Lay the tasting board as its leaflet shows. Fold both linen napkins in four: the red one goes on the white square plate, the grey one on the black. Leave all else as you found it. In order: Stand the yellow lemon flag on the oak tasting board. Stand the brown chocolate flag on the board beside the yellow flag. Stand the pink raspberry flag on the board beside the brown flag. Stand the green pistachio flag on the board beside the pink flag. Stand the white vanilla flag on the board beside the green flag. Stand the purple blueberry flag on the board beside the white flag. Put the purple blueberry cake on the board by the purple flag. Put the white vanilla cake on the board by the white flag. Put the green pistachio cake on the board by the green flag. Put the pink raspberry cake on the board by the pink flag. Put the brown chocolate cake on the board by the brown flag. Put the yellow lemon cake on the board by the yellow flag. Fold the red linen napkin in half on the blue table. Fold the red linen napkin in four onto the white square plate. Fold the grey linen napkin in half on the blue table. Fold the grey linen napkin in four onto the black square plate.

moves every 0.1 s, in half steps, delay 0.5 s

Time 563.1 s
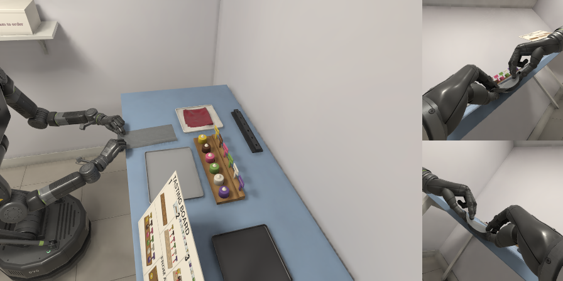C541 R405736501540551576524414545000t515538625i524552626m506550626r490540566l479539559e319744410 L398737524575551458455586525000t515463626i525448626m507448627r490460566l478461560e277743554

Rm497480488r500500497l501501497 Lm497520487r500500497
Rt505537480r500500497 Li494518491r500500497l500500498
Rl501501498 Lr500500497l500500498
Rr500500497l500500498 L500498500i494519491l500500498
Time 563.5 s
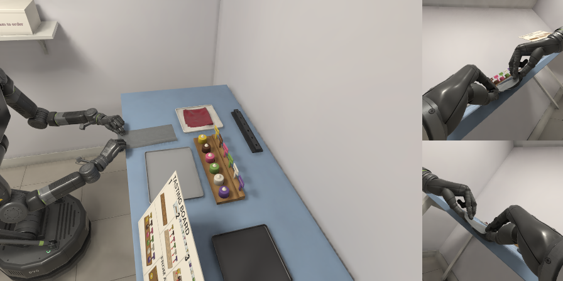C541 R405736501540551576524414545000t515539626i524550626m506550627r490540565l479539559e319744410 L398736523575551457455586525000t513463626i520450625m507449627r490460564l479461557e277743554

R500496500l500500498 Lr500499498l500499498
Rr499501497l500500498
Rl500501498 L498498499l500499499
Lr499499499l500499499
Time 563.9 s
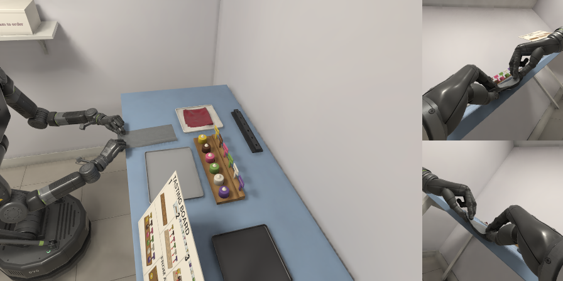C541 R405736501540551576524414545000t515540625i523549625m507549626r491540561l479540555e319744410 L398736523575551458455586525000t515462626i524449626m507449627r490460560l479461554e277743554

R498496499r500501499l500501499
L500498500r500499499l500499499
Rr500501499 Lr500498499
Rr500502499
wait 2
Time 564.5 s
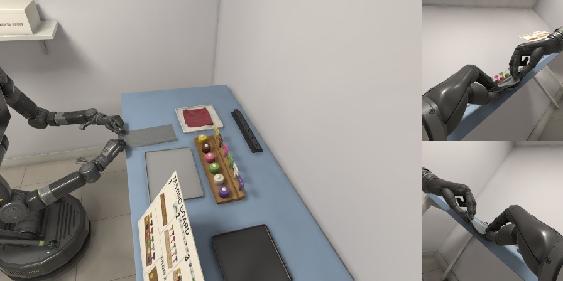C541 R405736501540552576524414545000t515540625i523549625m507549626r490541557l479541552e319744410 L398736524575551458455586525000t515462626i525449626m506449627r490459557l479459551e277743554

L498498499
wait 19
R500490500499500502500 L500490500
R500480500 L499480502499500502500
R501472498499500502500 L499472502499500504500
R501470498499500504500 L499470502
R500470500500500506500 L499468502499500504500
